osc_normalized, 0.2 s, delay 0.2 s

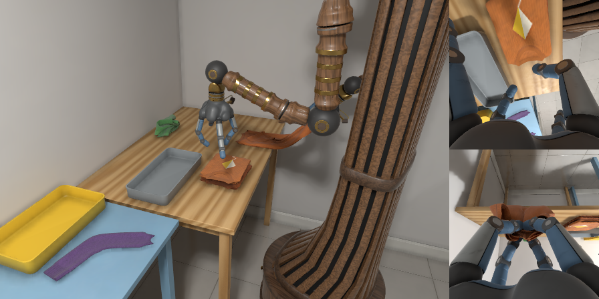R 280 -198 936, 59 21 -78, 28 85 45, 8, tips 0 -15 176, 12 -3 175, -2 13 175, -12 1 174. L 418 342 994, 0 0 -100, -65 -76 0, 54, tips 0 37 179, 146 0 157, 0 -37 178, -142 0 161. Base. Camera -337 1236 1580, 55 -69 -47, -78 -63 2

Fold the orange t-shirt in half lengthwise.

[0.098, 0.039, 0.064, -0.035, 0.118, 0.005, 1.00, 0.000, 0.000, 0.000, 0.000, 0.000, 0.000, 0.000, 0.000, 0.000, 0.000, 0.000, 0.000, 0.000, 0.000, 0.000, 0.000, 0.000, 0.000, 0.44, 0.000, 0.000, 0.000, 0.000, 0.000, 0.000, 0.000, 0.000, 0.000, 0.000, 0.000, 0.000, 0.000, 0.000, 0.000]
